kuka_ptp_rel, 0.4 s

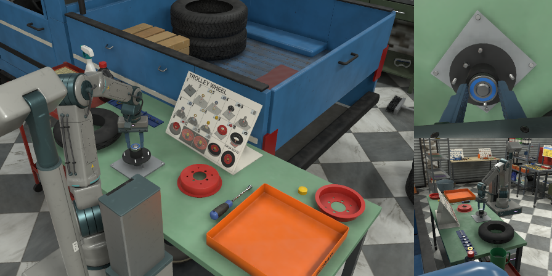R joints 24 17 -40 113 13 55 -25, 285 -365 986, 0 0 -100, 71 71 0, 41. Torso joints 474. Base. Camera -786 462 1939, 53 -63 -57, -76 -65 1

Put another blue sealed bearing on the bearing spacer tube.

PTP_REL {A1 0.31, A2 0.61, A3 0.25, A4 0.42, A5 0.55, A6 -0.87, A7 -0.47}
GRIP(35.6)
